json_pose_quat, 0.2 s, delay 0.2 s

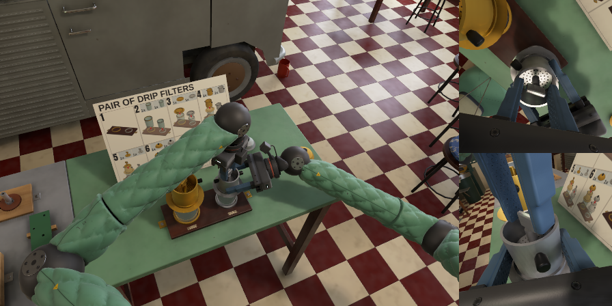R 713 156 121, 3 97 -26, 100 -3 0, 60. L 714 157 168, 0 0 -100, 69 -73 0, 33. Base. Camera 178 324 945, 60 -19 -78, -23 -97 5
{"right": {"position": [0.713, 0.156, 0.121], "rotation": [0.425, -0.568, -0.553, -0.436], "gripper": 0.060}, "left": {"position": [0.714, 0.157, 0.168], "rotation": [0.000, -0.929, -0.369, 0.000], "gripper": 0.033}, "base": [0.000, 0.000, 0.000]}

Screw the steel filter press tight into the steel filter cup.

{"right": {"rotation": [0.425, -0.568, -0.553, -0.437], "gripper": 0.046}, "left": {"position": [0.714, 0.156, 0.167], "rotation": [0.001, -0.681, -0.732, -0.001]}}
